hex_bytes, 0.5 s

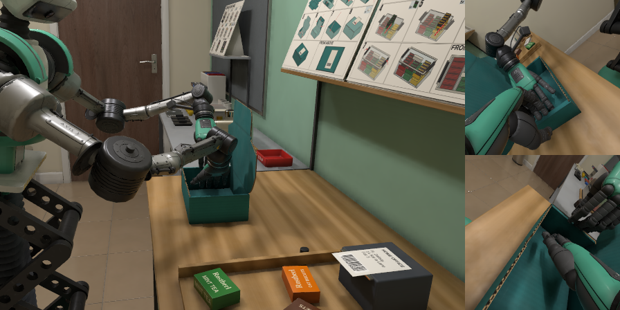R -51 448 1052, 2 100 -9, -19 9 98, 30, tips 56 104 75, 27 143 97, 4 153 102, -18 145 97, -40 123 85. L -82 371 1186, 2 100 -1, -20 2 98, 20, tips 15 -29 124, 21 -65 125, 4 -63 123, -13 -66 122, -28 -67 109. Base. Camera 459, 1 28 96, 100 -3 0

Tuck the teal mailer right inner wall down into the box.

80D481528800800800AFB8008008008008008008008008008008008008008008008018235E4800800800B6D8008008008008008008098197FA800800800800800800800800800
